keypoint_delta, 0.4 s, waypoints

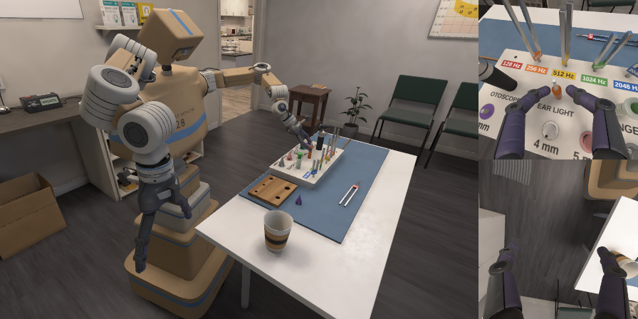R -138 382 363, 0 100 0, 41 0 91, 126, tips 0 -74 146, 0 74 147. L 350 526 1077, 65 72 -24, -38 3 -93, 24, tips 0 20 145, 0 -20 146. Base. Camera 634, 1 49 87, 100 -2 0

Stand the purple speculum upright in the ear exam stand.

R499500500500501499500501499 L486481502497502496501501505t500501501i500499500 B500500501
